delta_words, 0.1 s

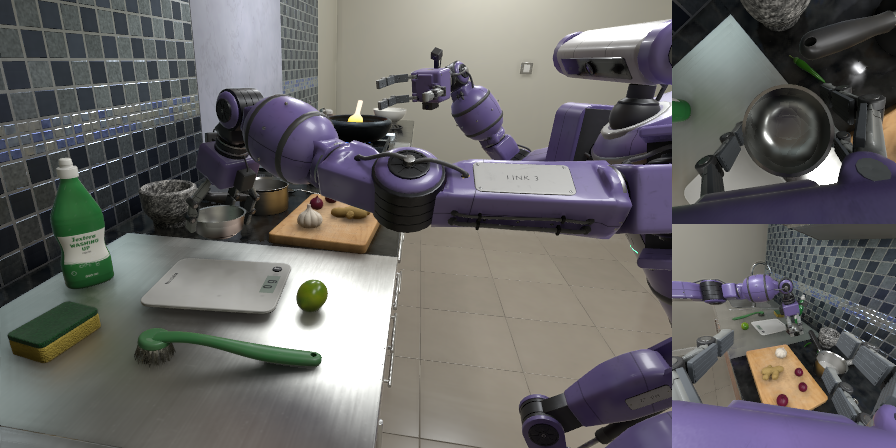R 160 85 1110, -69 17 -70, -71 3 70, 128. L -244 309 834, -33 91 25, 62 0 79, 104. Camera 382, 0 36 93, 100 -1 0

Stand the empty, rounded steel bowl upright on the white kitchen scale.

R right 0 L right 1 up 6 tipaway 0 close 1
